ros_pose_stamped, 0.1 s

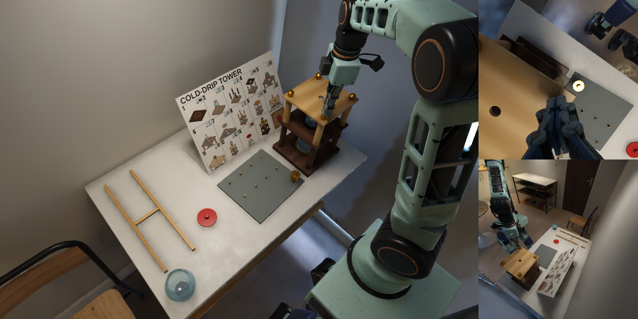R 387 -224 308, 0 -1 -100, -75 66 0, 0. Base. Camera 79 401 914, 45 -41 -80, -67 -75 1
pose: {position: {x: 0.3868, y: -0.2236, z: 0.3082}, orientation: {x: 0.410, y: -0.912, z: 0.002, w: 0.001}}
gripper: {position: 0.0000}
base: {forward: 0.0000, left: 0.0000, turn_left: 0.000}

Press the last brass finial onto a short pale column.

pose: {position: {x: 0.3865, y: -0.2231, z: 0.2995}, orientation: {x: 0.410, y: -0.912, z: 0.002, w: 0.002}}
gripper: {position: 0.0001}
base: {forward: -0.0001, left: 0.0002, turn_left: -0.001}
